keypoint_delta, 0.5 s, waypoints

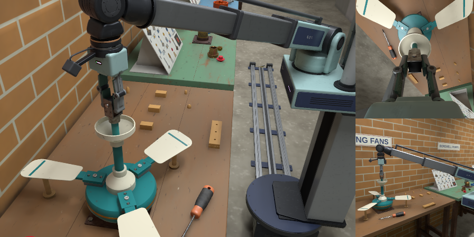R -145 384 658, 0 100 0, -81 0 59, 30. Base. Camera 1601, 1 54 84, 100 -2 0

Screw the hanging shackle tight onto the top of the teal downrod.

R500500500520500485481500516 B500500500
